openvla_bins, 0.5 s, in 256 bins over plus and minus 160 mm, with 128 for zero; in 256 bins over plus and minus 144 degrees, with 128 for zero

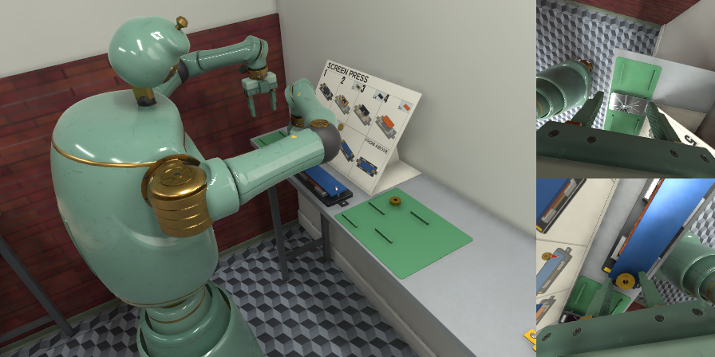R 116 -66 1113, 12 81 57, -35 57 -74, 43. L -16 -245 1256, 13 81 57, 89 -34 29, 71. Base. Camera 646, -13 -81 -57

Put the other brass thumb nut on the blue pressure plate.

157 143 61 130 144 139 100 128 128 128 128 128 128 164 128 128 128
